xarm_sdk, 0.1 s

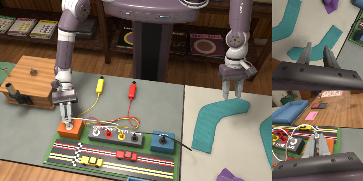R 600 -271 97, 87 31 -37, 33 -94 0, 13. L 456 360 206, 37 16 -92, 24 -97 -8, 36. Base. Camera 1037 83 891, -62 -10 -78, -15 99 0
right.set_servo_cartesian([600.3, -271.3, 96.9, -179.2, -68.1, 18.7])
right.set_gripper_position(115)
left.set_servo_cartesian([455.7, 360.2, 205.9, -175.3, -23.3, 12.0])
left.set_gripper_position(328)
base.move(0.0, 0.0, 0.0)

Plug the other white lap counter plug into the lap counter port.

right.set_servo_cartesian([600.0, -270.5, 92.9, -179.2, -68.1, 18.6])
right.set_gripper_position(1)
left.set_servo_cartesian([455.7, 360.0, 206.0, -175.3, -23.3, 12.0])
